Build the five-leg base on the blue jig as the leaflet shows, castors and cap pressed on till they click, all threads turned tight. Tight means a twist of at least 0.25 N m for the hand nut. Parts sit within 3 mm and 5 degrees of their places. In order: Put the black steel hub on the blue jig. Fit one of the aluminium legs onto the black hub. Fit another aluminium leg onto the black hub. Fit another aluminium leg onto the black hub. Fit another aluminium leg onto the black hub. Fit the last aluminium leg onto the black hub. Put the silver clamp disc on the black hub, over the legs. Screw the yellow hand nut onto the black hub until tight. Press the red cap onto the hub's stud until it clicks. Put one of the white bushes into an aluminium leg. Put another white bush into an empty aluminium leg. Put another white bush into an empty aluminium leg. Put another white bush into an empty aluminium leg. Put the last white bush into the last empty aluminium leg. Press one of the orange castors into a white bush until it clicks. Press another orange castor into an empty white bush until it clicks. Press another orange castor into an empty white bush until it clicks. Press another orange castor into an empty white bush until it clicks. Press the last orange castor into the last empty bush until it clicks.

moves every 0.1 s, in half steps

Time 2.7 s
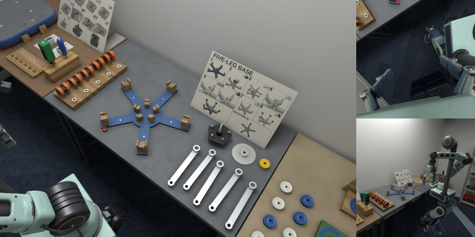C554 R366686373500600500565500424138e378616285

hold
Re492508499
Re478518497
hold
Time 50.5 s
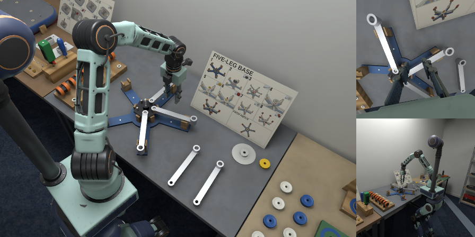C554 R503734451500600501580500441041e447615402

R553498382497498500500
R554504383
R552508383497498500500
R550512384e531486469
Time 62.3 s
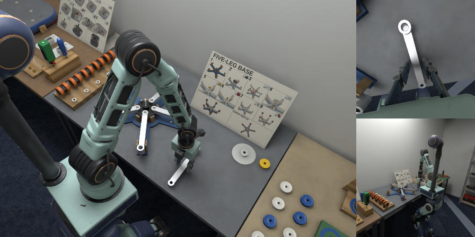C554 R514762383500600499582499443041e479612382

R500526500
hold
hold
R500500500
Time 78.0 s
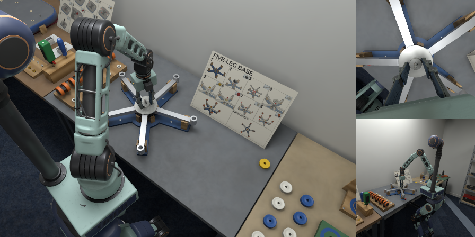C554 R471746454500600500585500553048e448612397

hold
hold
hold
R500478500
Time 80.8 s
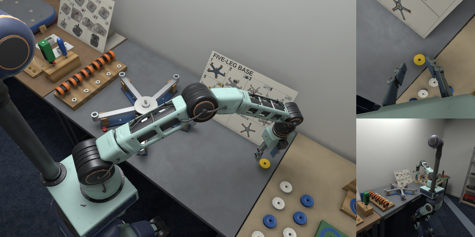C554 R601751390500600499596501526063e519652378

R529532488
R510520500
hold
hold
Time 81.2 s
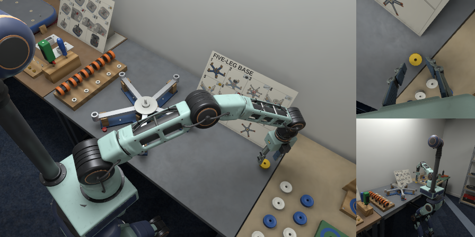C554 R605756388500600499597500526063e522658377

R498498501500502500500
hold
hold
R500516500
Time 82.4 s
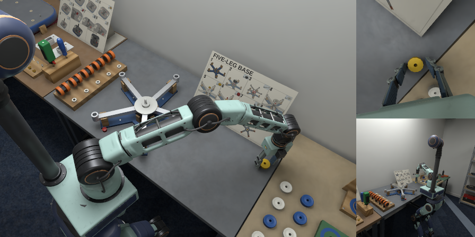C554 R605766389500600499597500526063e524664377

R500500500502500499460
R500500500502500499460
R499500498500500500460
R500500500500500500460
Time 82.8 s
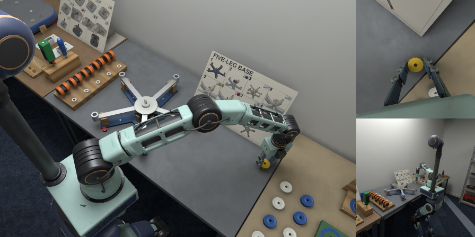C554 R605766389501600500597499526047e523663377

R500500500500500500490
R500500500500500500490
R500500500500500500490
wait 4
R498478501500498500500
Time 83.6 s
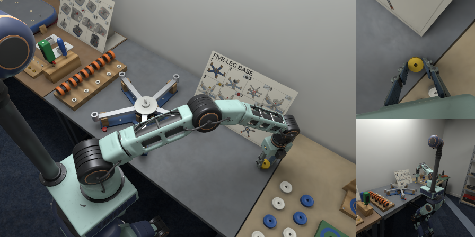C554 R604766389500600500597500526046e523663377

R489458506500494500500
R460450520500478500500
R428458534498458501500
R402458547498444501500e441404528
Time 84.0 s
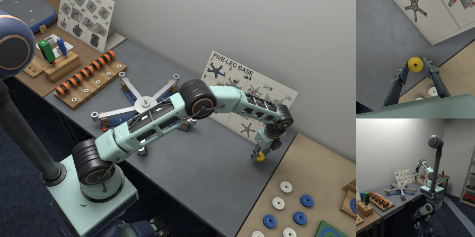C554 R594756394501600500588499547046e517649379

R390458551500438503500e431406522
R387458553500436503500
R384458553500432503500
R386458554500432503500
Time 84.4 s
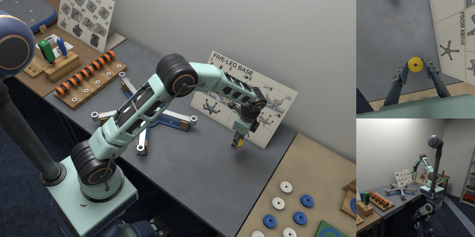C554 R569747406501600501555499584046e502629382

R384460556498434501500
R386460554498434501500
R386460554500434503500
R384462553500434503500e438456492
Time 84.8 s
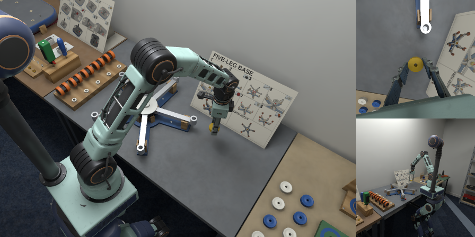C554 R544738419501600501507499600046e487616380

R384466553500434503500e441462495
R384474556500432503500
R384480556498432501500
R381484555500432500500
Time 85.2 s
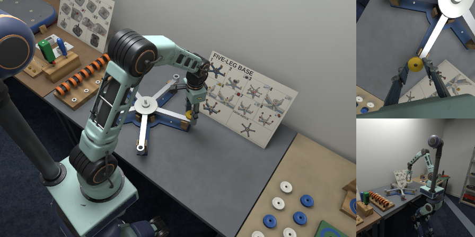C554 R519733431500600500456500590046e475609379

R380486556501432502500
R382486557501432502500
R382486557500430503500
R381486555500430503500
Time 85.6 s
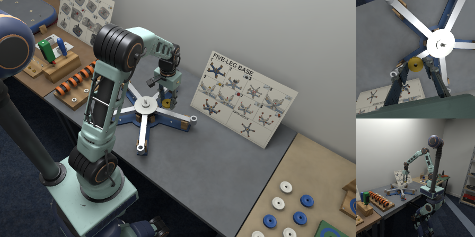C554 R493730444500600500417500555046e467606380

R384488553500434500500e490502510
R400490546500444500500e510508507
R421494538501454502500e524512509
R453510524502470503500e528514511
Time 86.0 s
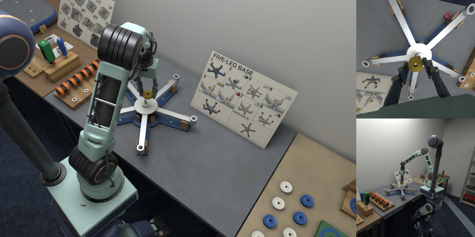C554 R472728454500600500402500518046e468607382

R478524511501488502500e527516512
R492518503501498502500e519512508
hold
hold
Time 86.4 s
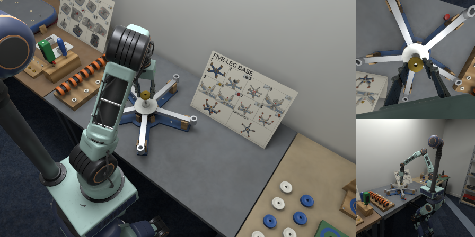C554 R471731455500600500401500515046e472609384

hold
R502502499
R500504497
R499508498
R499510498e515508503
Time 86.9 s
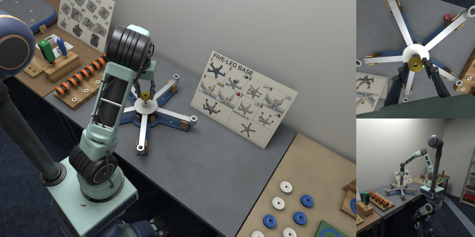C554 R471732454500600500401500515046e472610384

R499510498e518508501
R499510498
R499510498
R500512500
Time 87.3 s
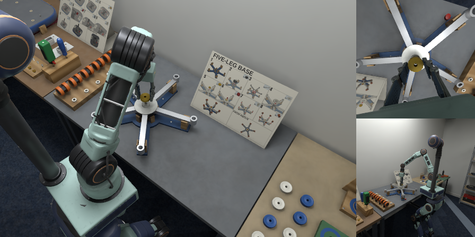C554 R470734454500600500401500516046e474611384

R500512500
R500510500
R502510499
R502510499
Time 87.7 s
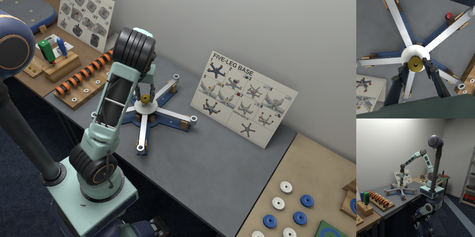C554 R470737454499600500401499515046e475612386

R502512499
R500512500
R500510500
R502510499
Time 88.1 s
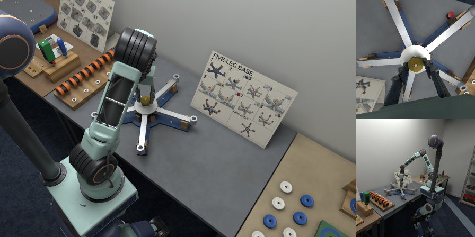C554 R470739454499600500401499516046e476613387

R502510499
R502512499
R502510499
R500500500
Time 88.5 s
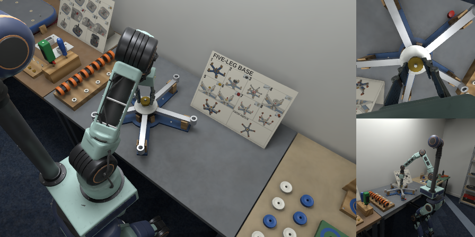C554 R470741454499600501401499515046e476614388

R502500499
hold
hold
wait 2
R502500499500546500500
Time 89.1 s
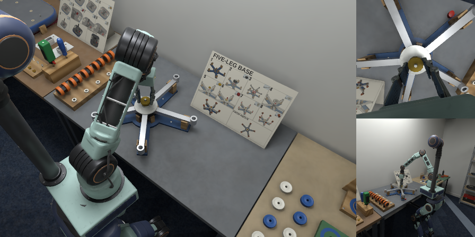C554 R470741454499600501401499515046e476613388

R502500499498592501500
R502500499497610500500
R502500499498610501500
R503500498498610501500
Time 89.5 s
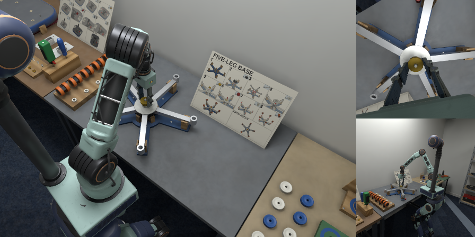C554 R470741454499600501438499579046e470612389

R503500498497610500500
R503500498497610500500
R503500498497608500500
R503500498497610500500
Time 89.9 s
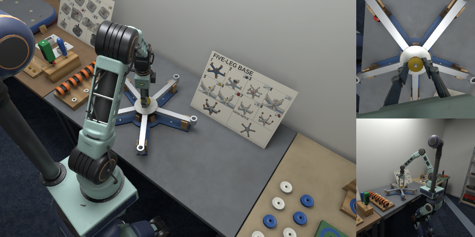C554 R470741454499600501516499599046e463610390

R503500498497610500500
R503500498496610501500
R503500498497612502500
R503500498497610502500e468500511
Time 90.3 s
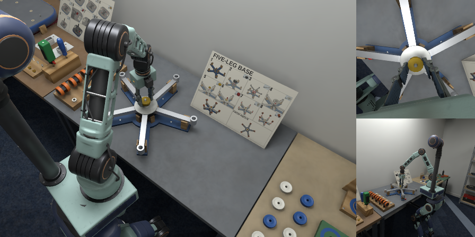C554 R470741455500600501584499555046e457610392

R503500498497610502500
R503500498497608502500
R503500498497610502500
R503500498498610504500
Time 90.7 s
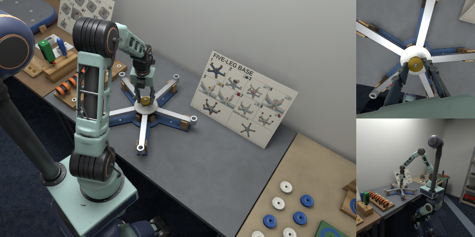C554 R470741455501600500597500475046e450610394

R502500496500610503500
R502500496500608503500
R502500496500610503500
R502500496500610503500
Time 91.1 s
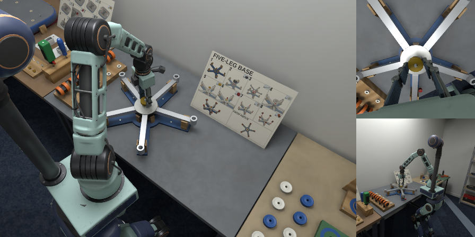C554 R470741455500600500556500417046e445610396

R502500496500610500500
R502500496500610500500
R502500496498610501500e463510511
R503500498498610501500
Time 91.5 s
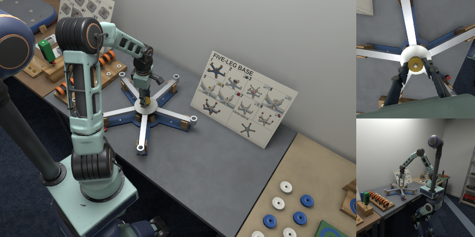C554 R470741454499600500467500406046e438612398

R503500498497610500500
R503502498497610500500
R503502498497610500500
R503502498496610501500
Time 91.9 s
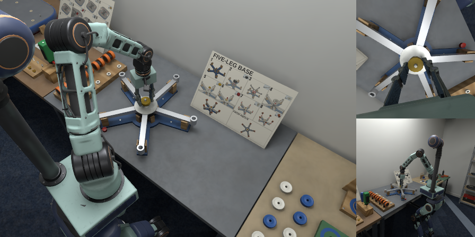C554 R470741454500600501408500461046e430614399

R503502498497608502500
R503502498498598501500
R503502498498584501500
R503500498498550501500
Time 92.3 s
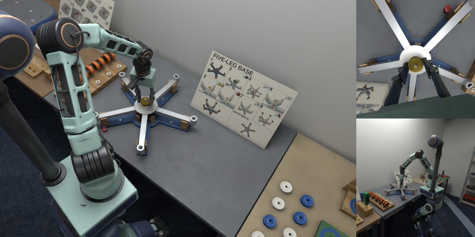C554 R470741454500600501406500533046e423617402

R503500498498518501500
hold
hold
R500500500500500500500
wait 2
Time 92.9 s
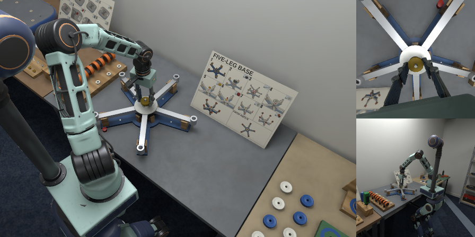C554 R470741454500600500409500541046e422618402

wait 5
R500500500500500500510
hold
hold
hold
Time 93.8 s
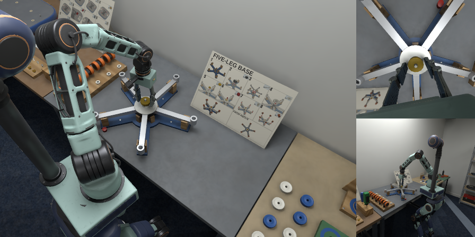C554 R470741454500600500409500541056e422618402

hold
R500500500500470500500
R502500499500426500500
R503500498500400500500
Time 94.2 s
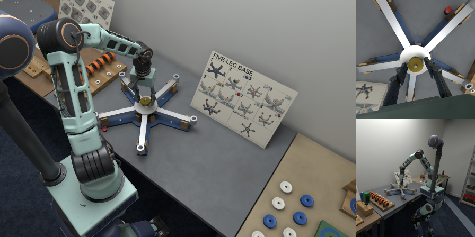C554 R470741454500600500403500524056e425617401

R502500499500394500500
R500500500500394500500
R501500502500394500500
R500500500500392500500
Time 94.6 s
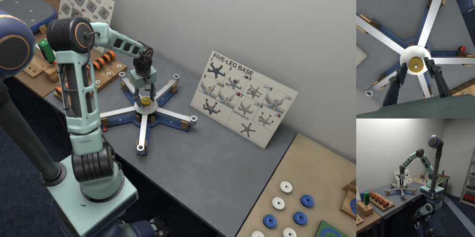C554 R471741454500600500421500438056e433614399

R500500500503394500500
R500500500503394500500
R500500500500394500500
R500498500500394500500
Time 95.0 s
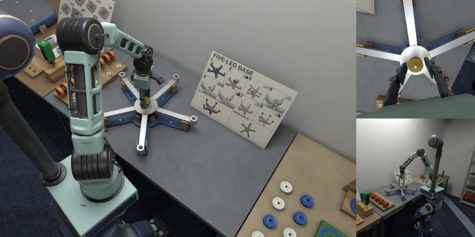C554 R471741454500600500490500400056e441611397

R500500500500392500500
R499500498500392500500
R500500500500392500500
R500500500500394500500e522496493
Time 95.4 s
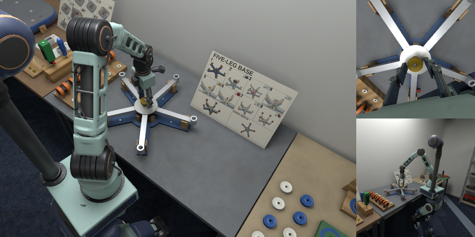C554 R470741454500600500566500425056e447610395

R500500500501392502500
R500500500501392502500
R502500499502394499500
R500500500502392499500
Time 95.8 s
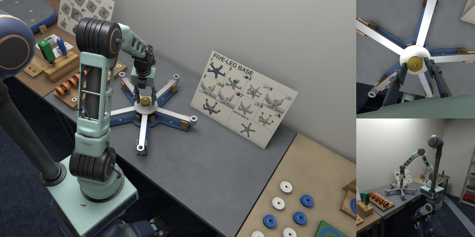C554 R471741454500600500600500498056e453610393

R500500500500392500500
R500500500500394500500
R500500500500394500500
R500500500500392500500
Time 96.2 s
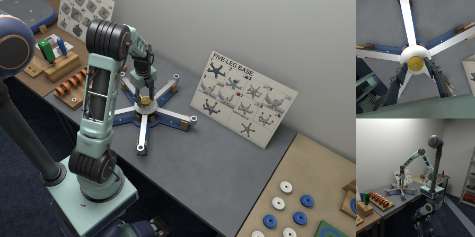C554 R471741454500600500570500571056e459610392

R500500500503392500500e522502493
R500500500503394500500
R500500500500394500500
R500500500500392500500
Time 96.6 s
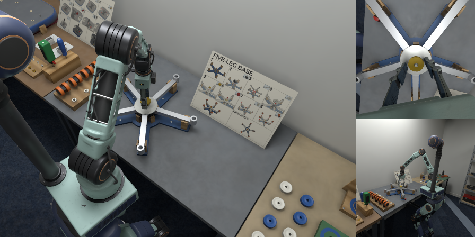C554 R471741454499600500497500600056e465611391

R500500500502392499500
R499500498502394499500
R500500500500392500500
R501500502500392500500
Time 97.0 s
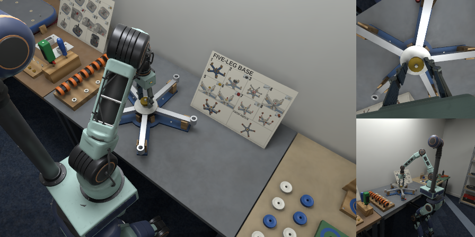C554 R470741454500600500424500566056e472612389

R500500500500392500500
R500500500501422502500
R500500500501464502500
hold
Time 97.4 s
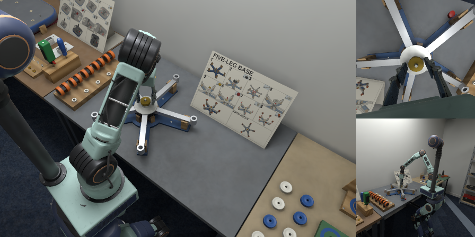C554 R471741454499600500401499514056e478614388

R499500498500500500460
R500500500500502500460
R500500500500502500460
R501500502500500500460
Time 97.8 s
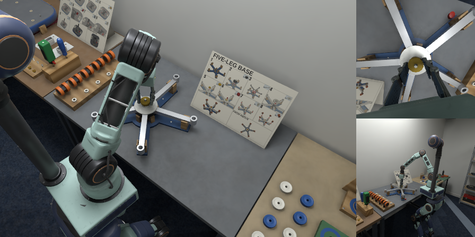C554 R470741454499600500401499514046e478614388

R501500502500500500490
R501500502500500500490
R501500502500500500490
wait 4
R501500502500548500500
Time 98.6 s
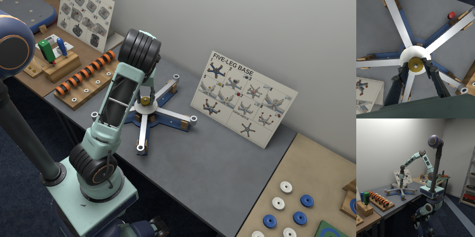C554 R470741454499600500402499519046e478614388

R501500502500594500500
R503500500499608498500e459486509
R503502500499608498500
R503502500498610501500
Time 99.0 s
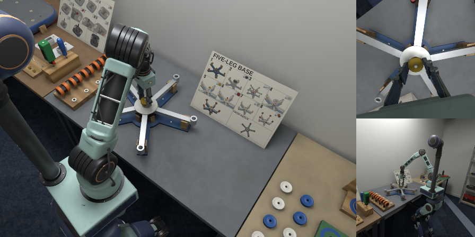C554 R470741454499600500446499584046e470612389

R504502499498610501500
R504502499499610498500
R504502499499612498500
R503502498497610500500
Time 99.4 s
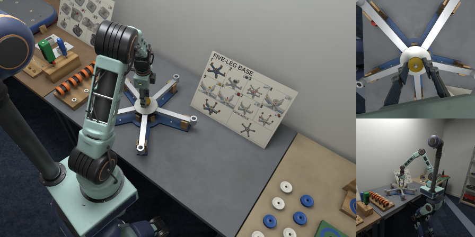C554 R470741455499600501526499597046e464611391

R503502498497610500500
R505502496497610500500
R505502496497612500500
R505502496496610501500
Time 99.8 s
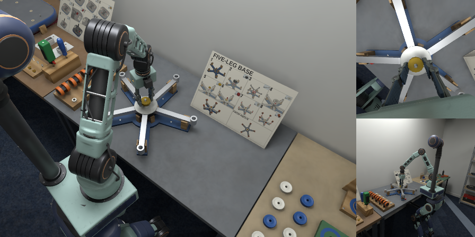C554 R470741455500600501589500546046e458610392

R504502495496610501500
R502502496497610502500e466502511
R502502496497610502500
R502502496497610502500
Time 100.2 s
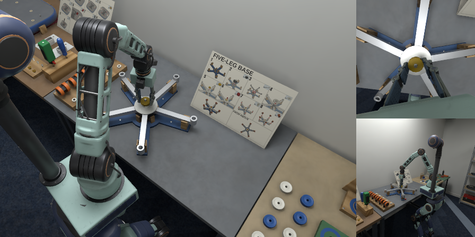C554 R470741455500600501594501466045e451610394

R502502496497610502500
R502502496498610501500
R502502496498610501500
R502502496498612501500
